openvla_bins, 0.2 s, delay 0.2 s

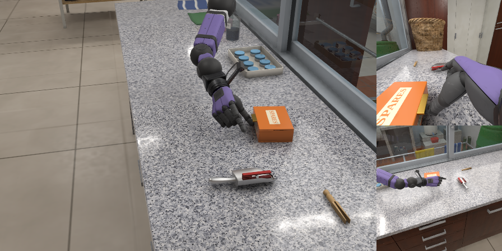R 163 1 1136, 61 79 -6, -32 18 -93, 65, tips 15 -10 122, 16 103 119, 6 37 87, -9 32 79, -18 32 70. Base. Camera 1564, -2 -85 -52

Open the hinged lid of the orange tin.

138 107 115 128 124 131 178 128 128 128 128 128 128 128 128 128 128 128 128 128 128 128 128 128 128
